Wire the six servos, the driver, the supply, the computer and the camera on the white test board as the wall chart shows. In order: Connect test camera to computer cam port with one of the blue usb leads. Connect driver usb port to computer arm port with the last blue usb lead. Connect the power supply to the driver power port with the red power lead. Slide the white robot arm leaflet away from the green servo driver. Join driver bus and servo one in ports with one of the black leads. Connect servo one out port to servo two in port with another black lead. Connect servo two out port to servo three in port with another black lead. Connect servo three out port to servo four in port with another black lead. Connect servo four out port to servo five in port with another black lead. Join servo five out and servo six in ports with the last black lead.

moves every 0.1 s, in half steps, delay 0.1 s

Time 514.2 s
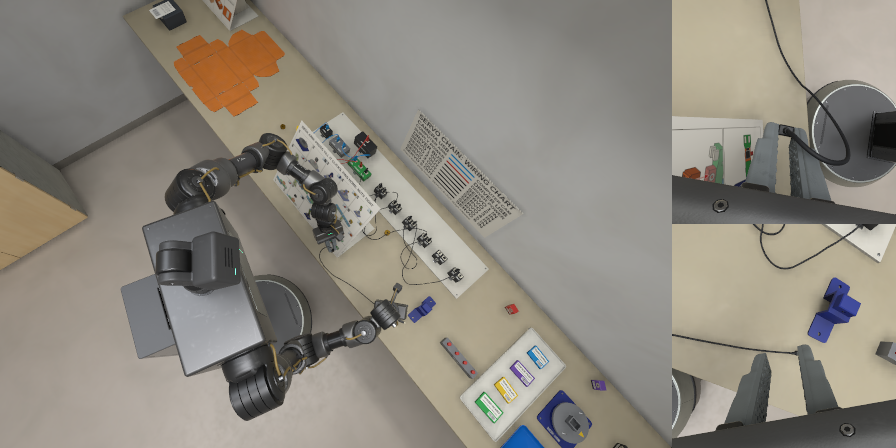C571 R579833279535591523593468484026e493810239 L519846335519588457409500459012e460774403

R501516497489462498500
R503518497489464498500
R504522494487464498500
R504524494487462500500
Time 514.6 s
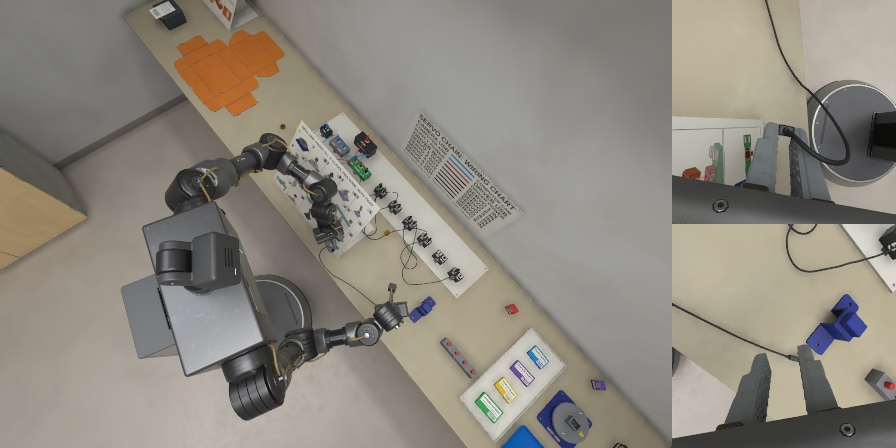C571 R579836279531592525593466512026e493809243 L519846335519588457409500459012e460774403

R507526491487462500500
R509530490485462501500
R515534488485464501500
R517536488486464503500
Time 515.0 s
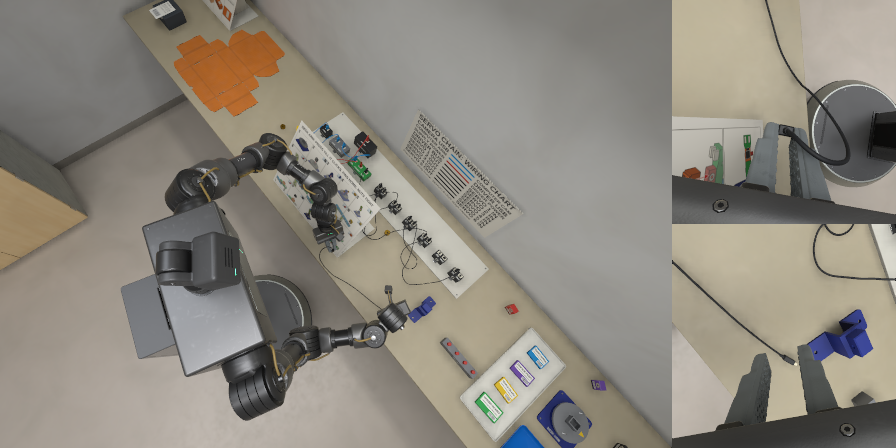C571 R580841277524594523586468539026e497808244 L519846335519588457409500459012e460774403

R520540484485464505500
R522542484485462505500
R525546482485464505500
R527548482483464506500
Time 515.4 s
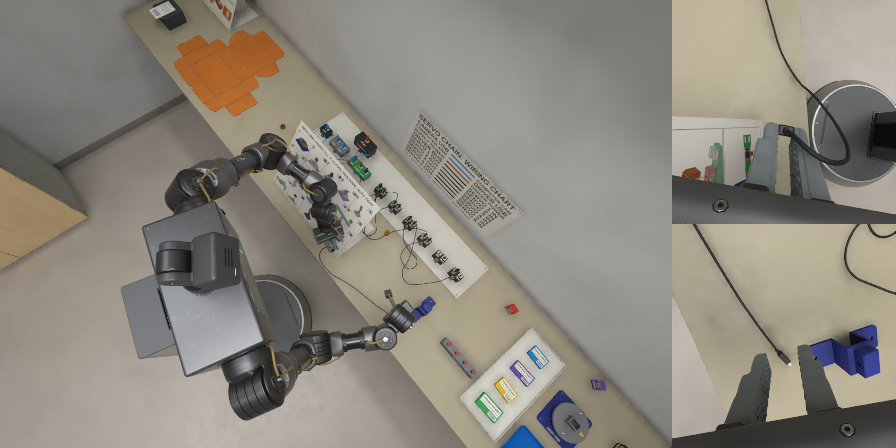C571 R584850274516597518574476563026e506806240 L519846335519588457409500459012e460774403

R533548480484466508500
R534550477484468510500
R534550477484470510500
R530548478486474507500
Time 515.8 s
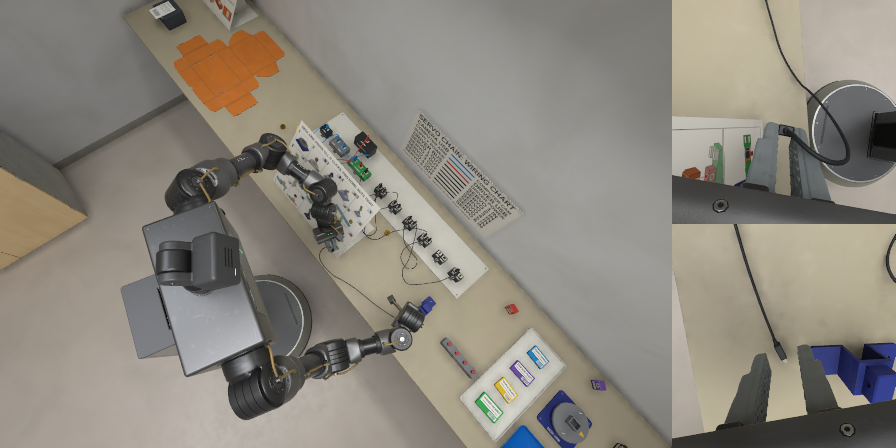C571 R590860270507599510557488581026e520800234 L519846335519588457409500459012e460774403

R527548482488480507500
R521550486491486505500
R516548490495490504500
R506544494
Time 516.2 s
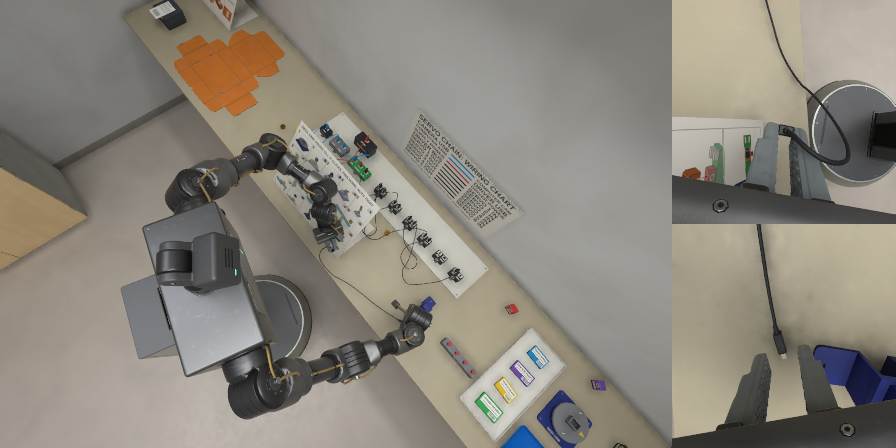C571 R596870267501600501544498590026e533791232 L519846335519588457409500459012e460774403

R503532497
R500520500
R501510502
R498508501
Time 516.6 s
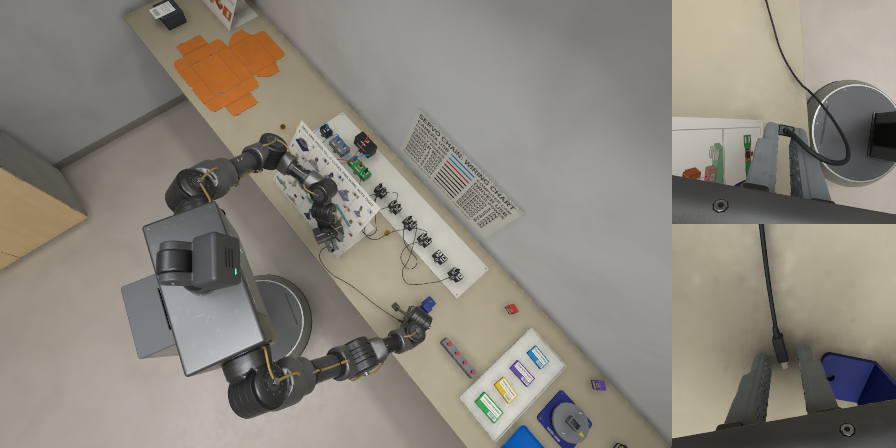C571 R597877266500600501542499591026e538786235 L519846335519588457409500459012e460774403

hold
hold
R500502500500500500474
hold
hold
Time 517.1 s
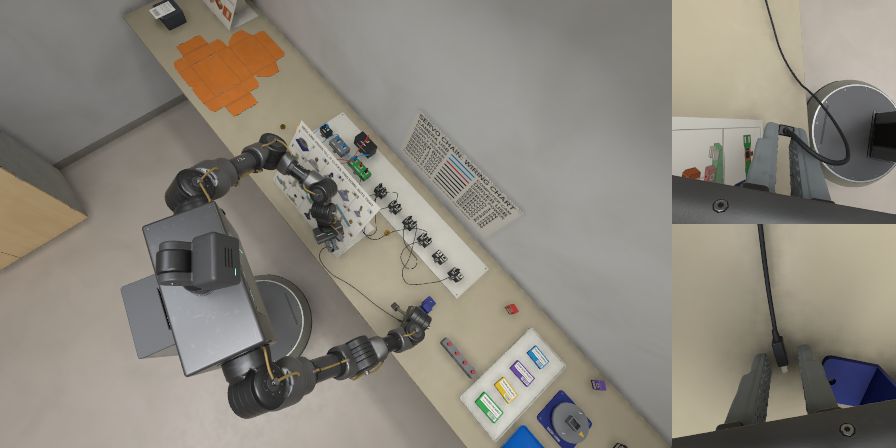C571 R597878266500600501542499591026e538786235 L519846335519588457409500459012e460774403

hold
hold
hold
hold
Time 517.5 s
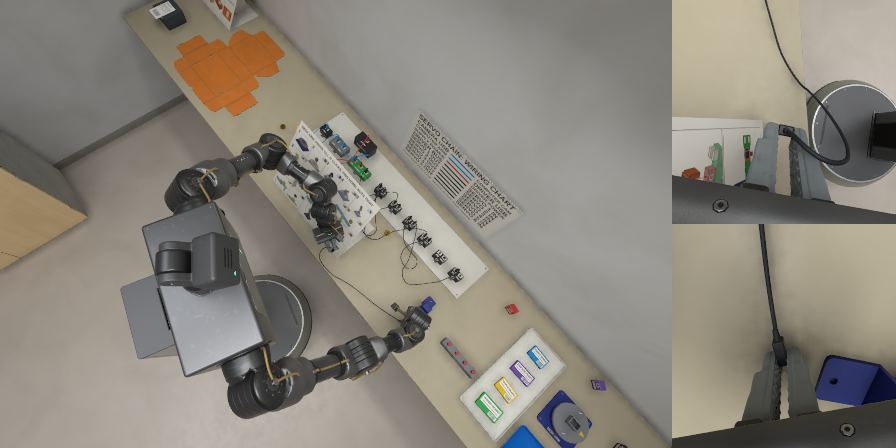C571 R597878265500600500542500591008e538786235 L519846335519588457409500459012e460774403

hold
R501488502 L502492499500498500500
R501474502 L502484499501496502500
R500458500501502496500 L504474499499494503500
R498450501500504494500 L503466497498494501500
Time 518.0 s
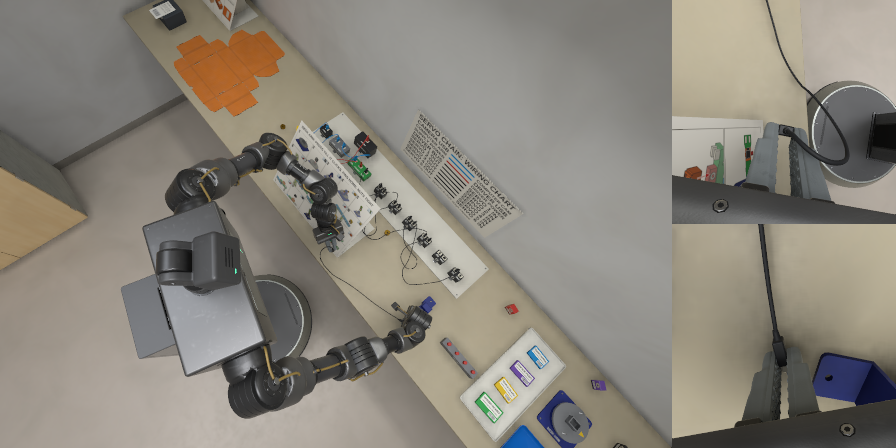C571 R597876266500600501542499591008e537787234 L519845335520588458410500457012e460774404

R499446498500508489500 L503462497500494500500
R501444497501510485500 L503464497501494502500
R501444497501514480500 L504466499499492503500
R502442499503514478500 L504466499499492503500
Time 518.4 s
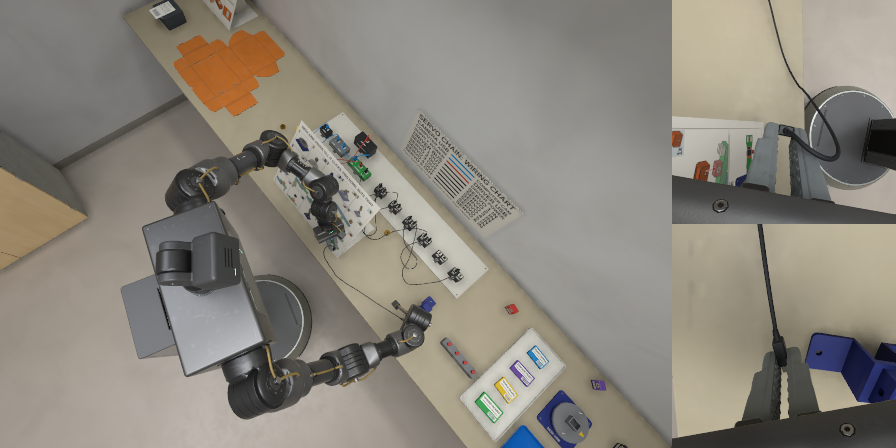C571 R597865266508600501546495589008e530794229 L520838334521588458412499453012e461771405

R500438500506516475500 L504466499499492503500
R500434500507518472500 L505466496501494502500
R500430500508518469500 L505468496501494502500
R503428501509516467500 L507468495500492500500
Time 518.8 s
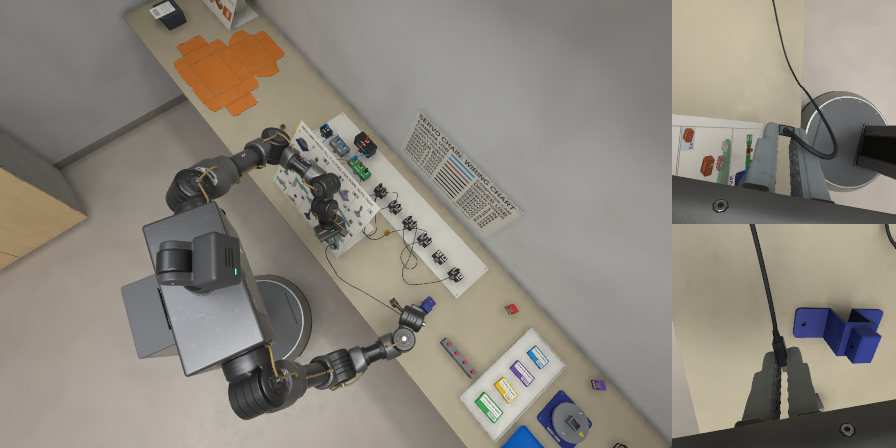C571 R597853266525597502554484583008e521801225 L521831334522589459414497449012e463768406

R503430501513516465500 L507470495498492501500
R501430502516514467500 L511468496499492503500
R497432503517510466500 L515468495501492502500
R495434504518508468500e497490416 L519468493501490502500
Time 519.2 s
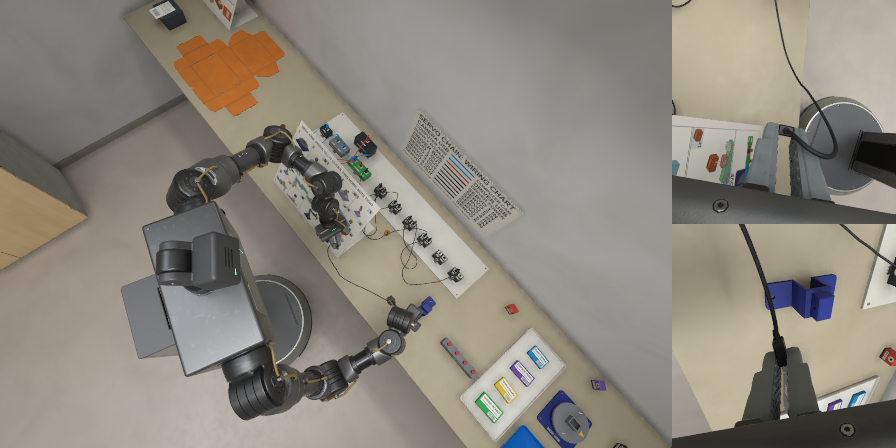C571 R598838266547588506557464574008e516804215 L523824333523589460417496444012e466765406

R494438506521506469500e509478407 L523468492501490502500e529468498
R493440509523504470500e523466405 L523468492501490502500e532456501
R490450508520502474500e533456409 L524468491501490502500e531462497
R490456508520500478500e536450423 L526468490498490501500e529472492
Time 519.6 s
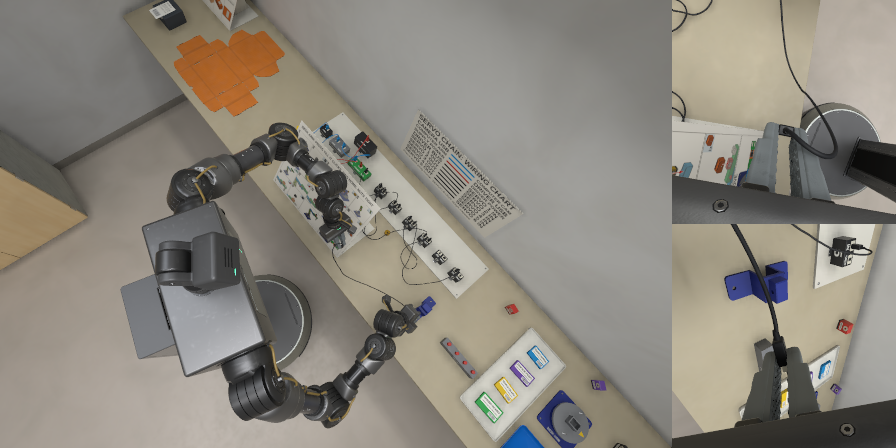C571 R596825267566574514550443565008e518800197 L527818332525589462421496438012e472759405

R492464507517498483500 L531470491500490500500e531468491
R491466505517496483500 L531474491500490500500e531460493
R489470506518496485500 L531474491501490502500
R491468505518496485500 L531474491501488502500
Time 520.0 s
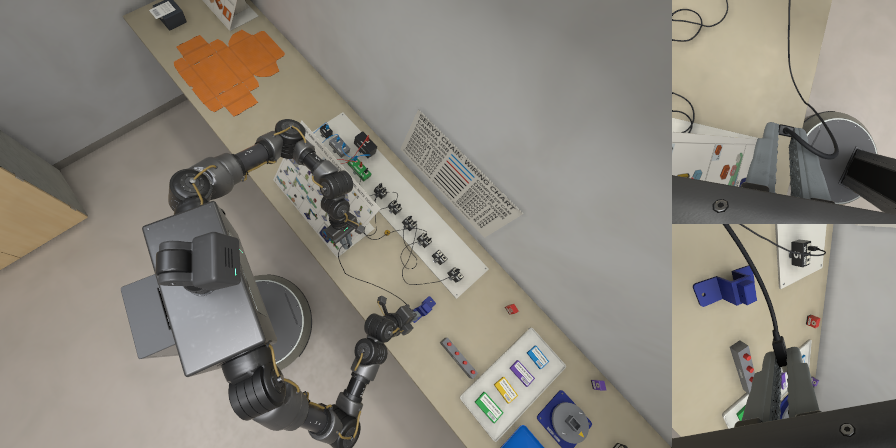C571 R594817269575562524541429557008e524791184 L533812330527589464426495433012e478752403

R489462510524492483500 L532474488500488500500
R485458512527490482500 L535476490500488500500
R481458513531486485500 L535478490502490499500e530468483
R481460513531484487500 L535480490502488499500e532458482
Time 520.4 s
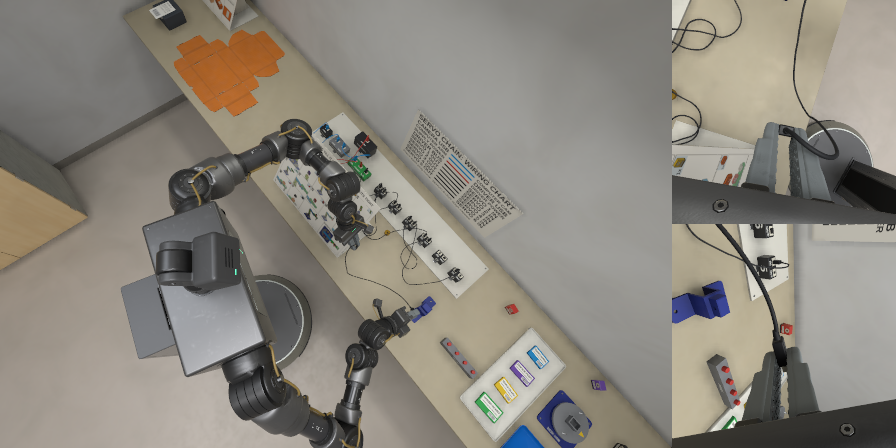C571 R592810270580548536530416546008e524787178 L539807328529589466432495427012e484748400

R481462513533480490500 L537480491502488499500e529464481
R479468514534478494500 L537482491500488500500
R479472514533478497500 L537484491500488500500
R478476515532476501500 L539484490502486499500
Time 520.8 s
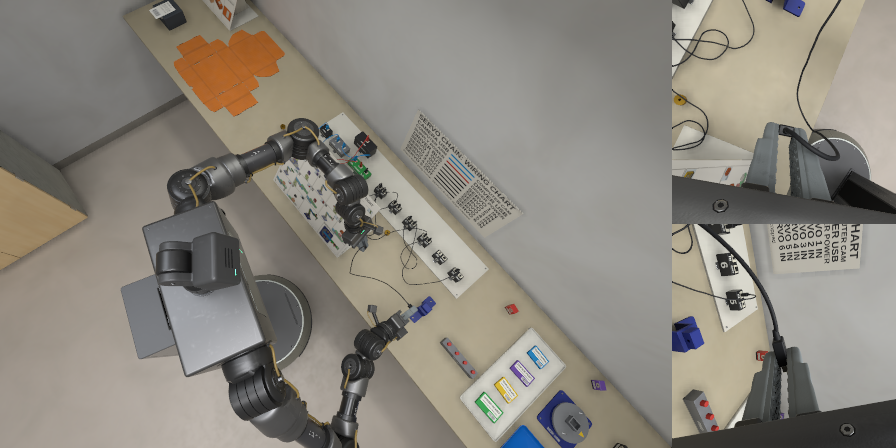C571 R588802273577533555519406529008e522784170 L547803326532590469438495422012e490741396

R478478515529476504500 L539484490501486497500
R478482515528476507500 L539486490501488497500
R478484515527476511500 L539488490501488497500
R478486515528474513500 L541488489501488497500
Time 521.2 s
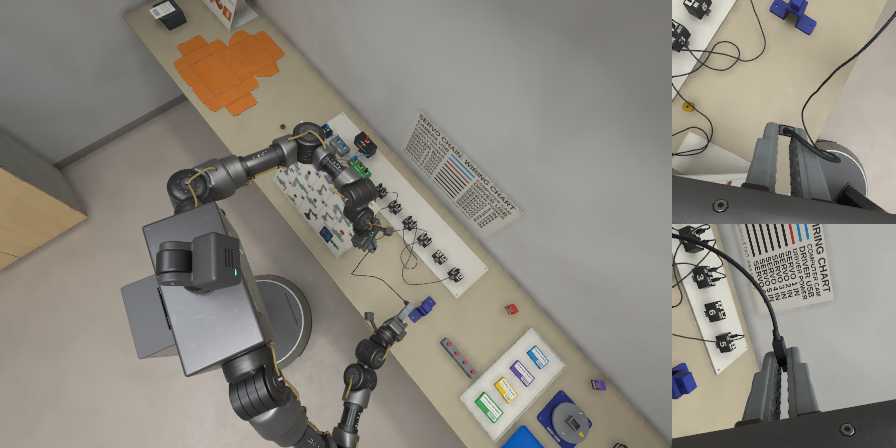C571 R584798276566521572518402512008e521779164 L555800324535590473445496416012e494739391

R479488514526474514500 L539490490501486497500
R478492515525476516500 L539490490501486497500
R479494514524476519500 L540492492501486497500
R479494514522476520500 L542492491501488497500
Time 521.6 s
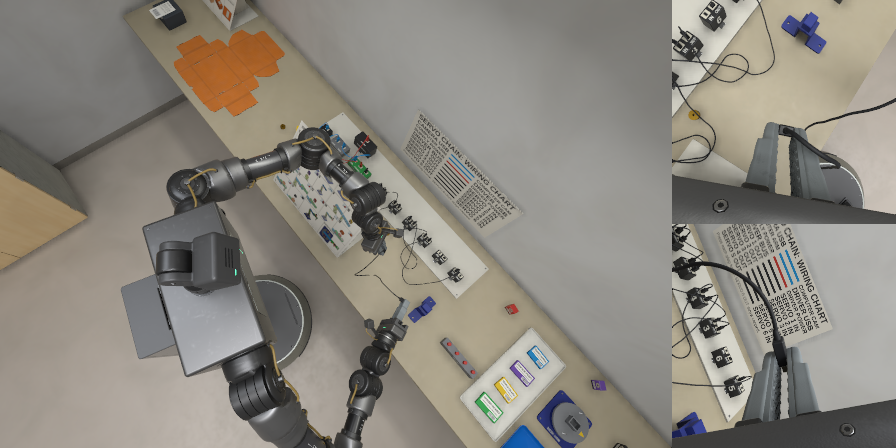C571 R579795279550511586527404497008e522776161 L563798322539589477453498412012e499737385

R479496514523478522500 L542492491501488497500
R478498515521478522500 L539492490501488496500
R481498511518482521500 L533494490501488496500
R484498510514486516500e506498506 L526494495501490497500
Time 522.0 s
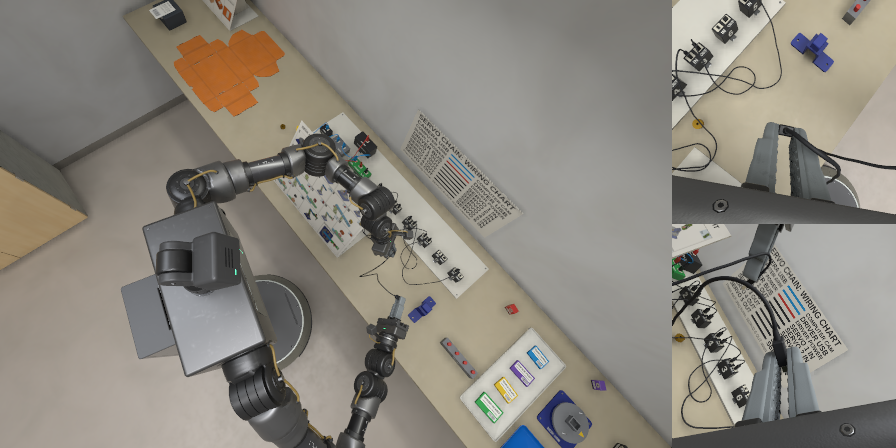C571 R575795282535503594542410488008e523776162 L571797320542589481461499408012e502735378

R491498505507492508500 L516496496
R496500501503496503500
R498500501
R498500501500500500500
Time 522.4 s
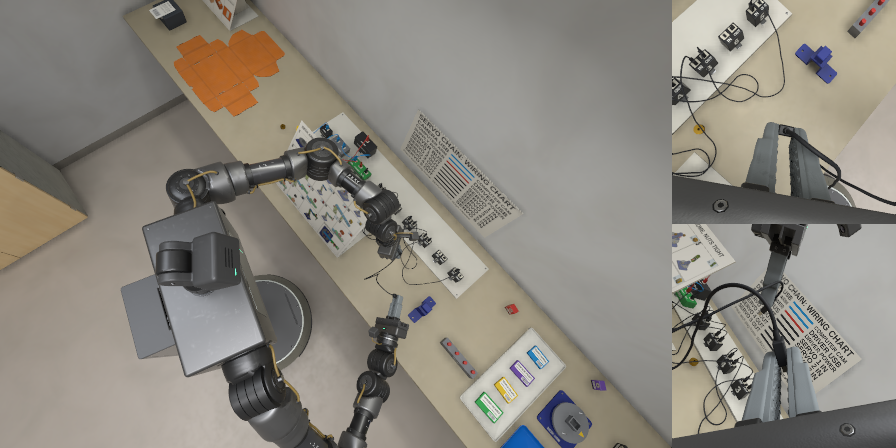C571 R573794283528500596550415485008e524775163 L575796319544588484465500406012e504734375

hold
R500500500
B500500497
B500500486
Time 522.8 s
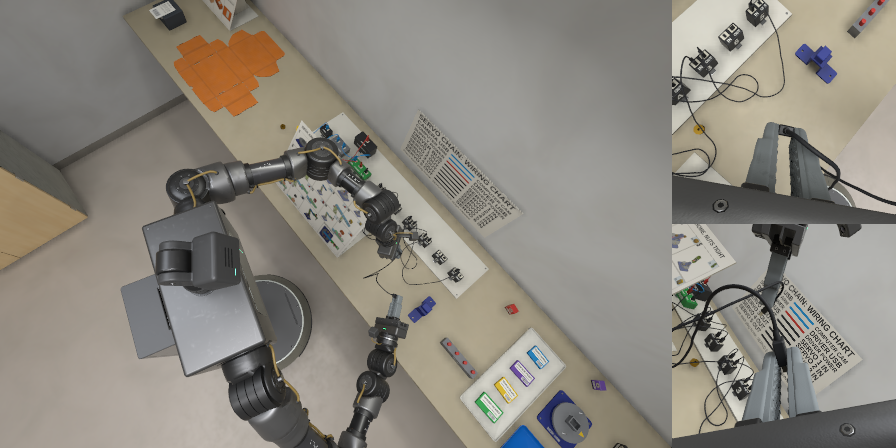C571 R573794283528500596550415485008e524775163 L575796319544588483465500406012e504734375

B501500469
R499500496 B501500452
L502498493 B502500440
R499500492 B502500432
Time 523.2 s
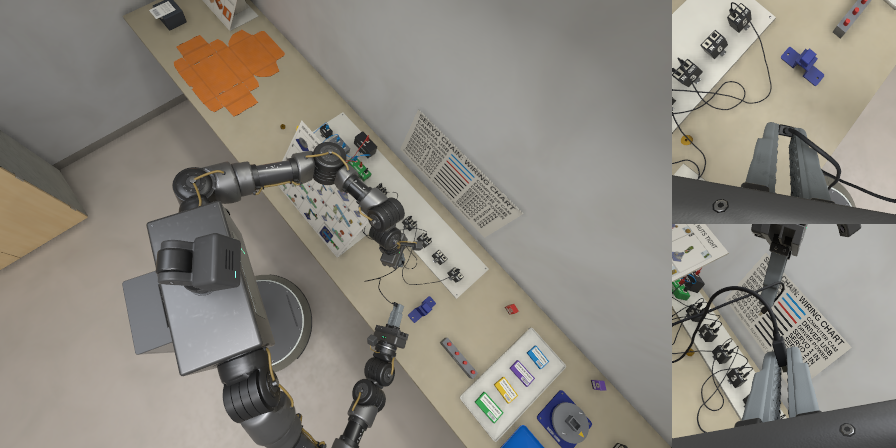C571 R574794272535500594549415482008e516775156 L578796308542588480458499409012e512734369

B502500428
L498500501 B502500428
B502500436
B501500445
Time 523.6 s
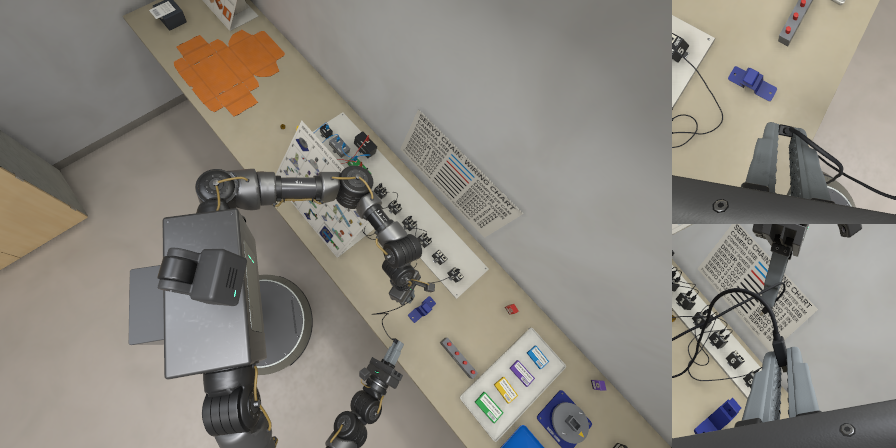C571 R572795243553500585544415472008e492775141 L584796277537589472441500419012e531734351

B501500459
R501500504 L499500504 B501500476
B503500490
R503500508 L501500508 B512500495
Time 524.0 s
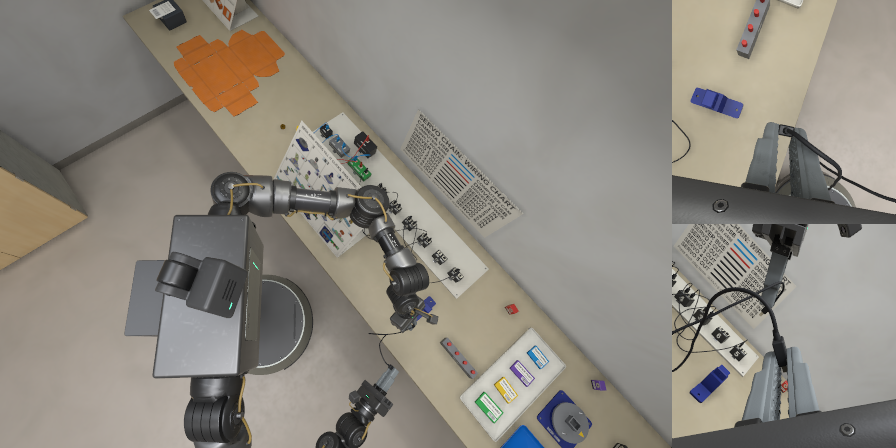C571 R567794225563500577540415467008e475775134 L583796258534589468431500427012e540734338

L502500506 B525500493
B540500487
B551499483
B559499480
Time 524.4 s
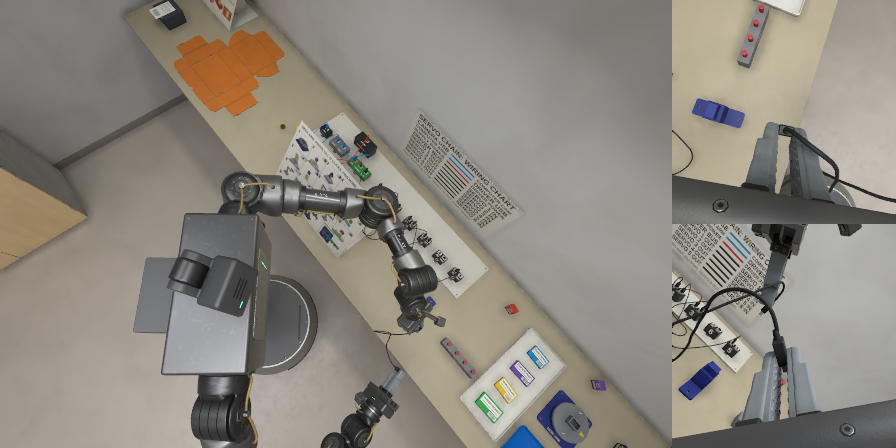C571 R574794224565500576539414466008e482775134 L591795256534588467430500429012e551734336

B563499479
R497498499 B564499479
B559499480
B551499483
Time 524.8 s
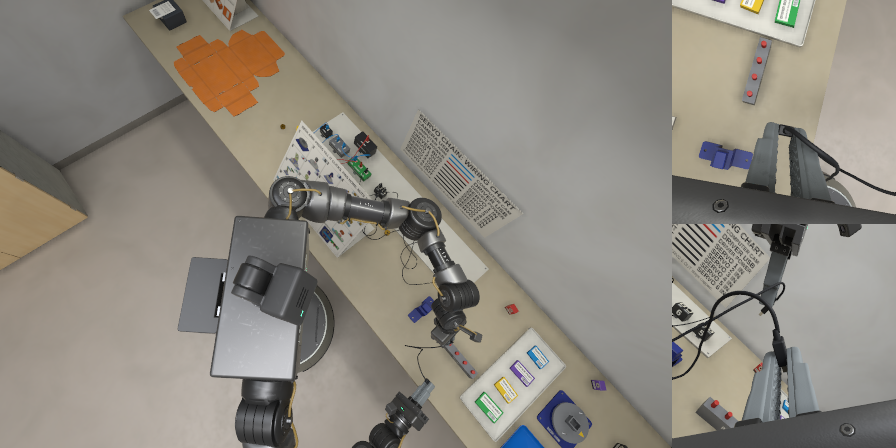C571 R598795215569500572538415464008e499775131 L617796246531589465426500433012e580734329

R496498501 B540499487
B528500491
B513500496
hold
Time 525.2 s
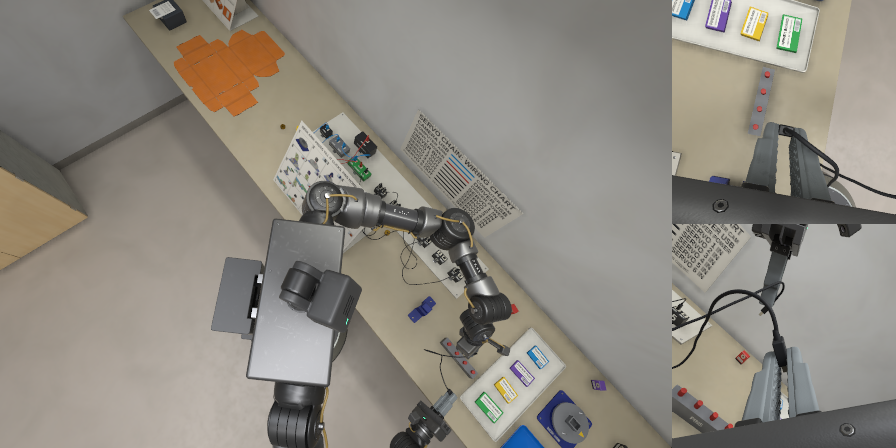C571 R614795208572500569536415462008e510775128 L634797238529589464423500436012e599734323

hold
hold
hold
hold
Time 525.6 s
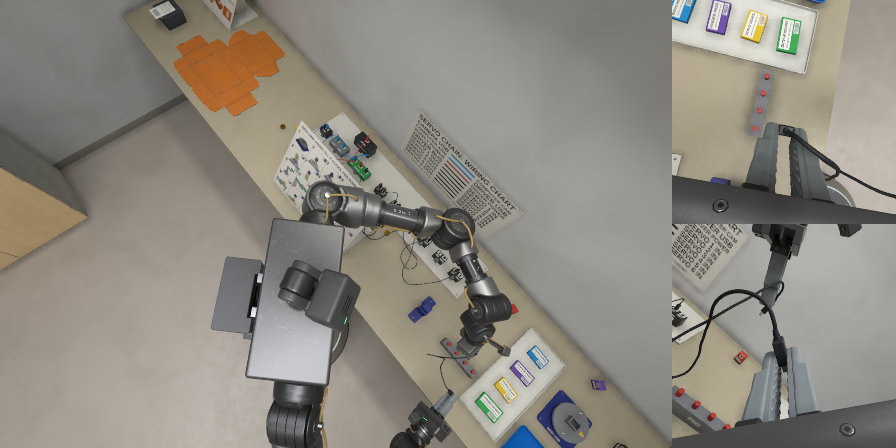C571 R613794208573500569536415462008e511775128 L632795238530588464423500437012e600734322

hold
hold
hold
hold
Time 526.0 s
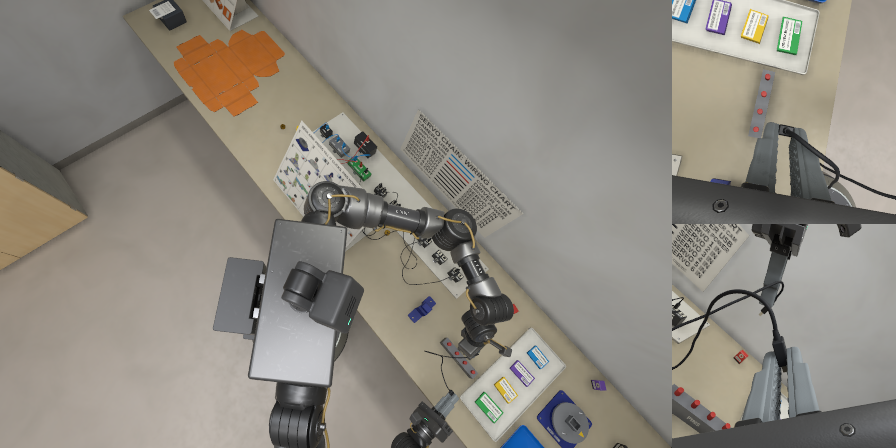C571 R614795208572500569536415462008e511775128 L634796238529589464423500437012e600734322

hold
hold
hold
hold
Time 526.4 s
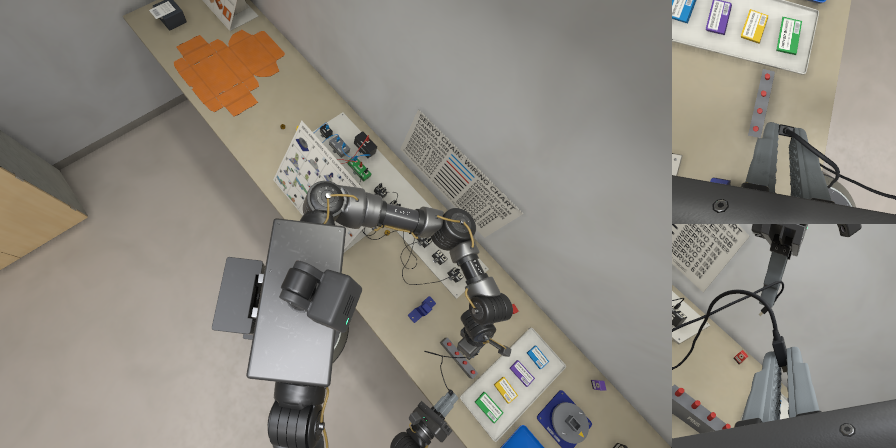C571 R613794208572500569536415462008e511775128 L633796238529588464423500437012e600734322

hold
hold
R501500502 L499500504
R503506514 L494506524498500501500
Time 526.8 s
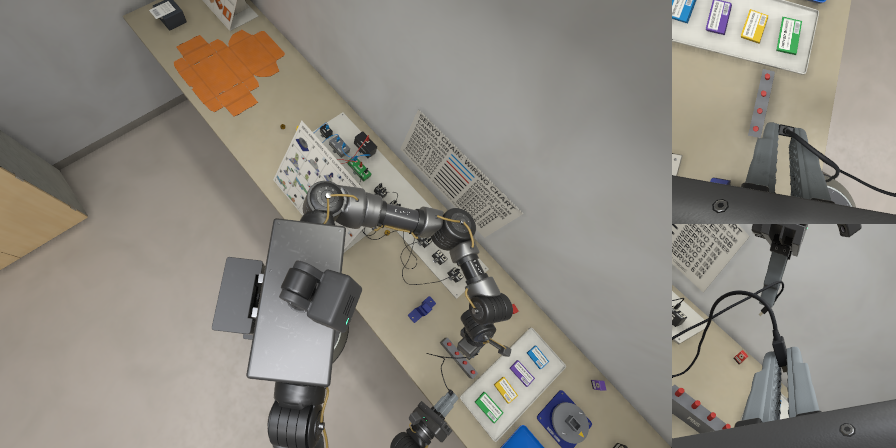C571 R613794208572500569536415462008e511775128 L633796238530588464423500437012e600734322

R503514531 L487512547497502503500
R504522552 L479520578496502506500
R507526566 L472524598494502506500
R509530571 L469528609493502505500
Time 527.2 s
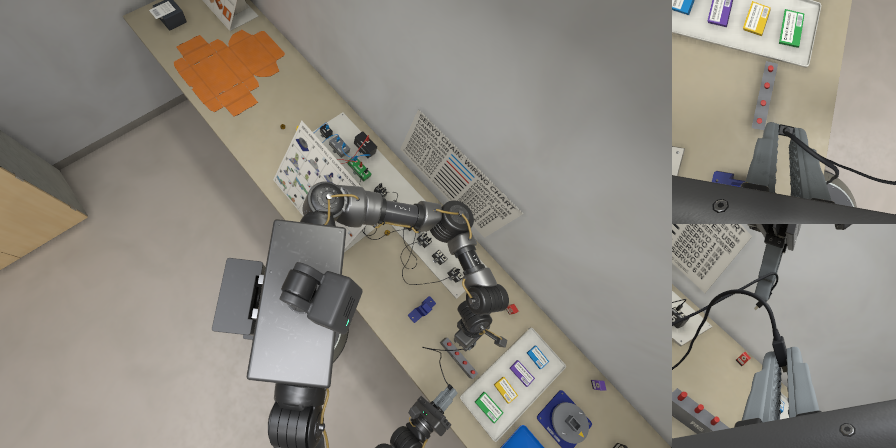C571 R614797213572500569536415462008e512779132 L631798246528588462422498437012e600737332

R507530572 L471528608493502505500
R506530568 L472528606496502506500e471522615
R507530568 L472528604496502506500e464516613
R507532566 L474528603495502504500
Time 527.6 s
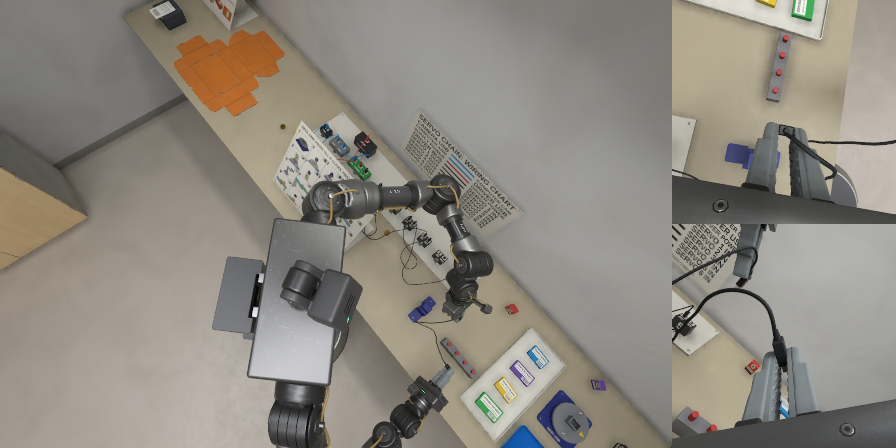C571 R616803228572500569536415462008e517788141 L625804268525587458422492438012e596744356

R507530568 L474530605493502505500
R506530570 L477532606
R506530570 L479532606494500502500
R507530568 L478534604494500502500
